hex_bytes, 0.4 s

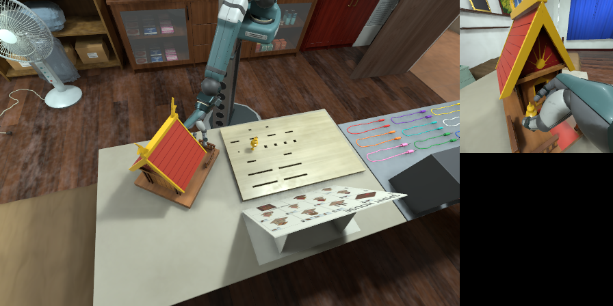R -76 682 472, 27 70 -66, -93 1 -37, 27, tips 15 18 125, 15 75 126, 6 44 74. Base. Camera 1588, 7 84 54, 100 -8 0

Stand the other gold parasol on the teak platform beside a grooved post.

96E7936AE8117FF7EEB8E800800800800800800800800800800800800
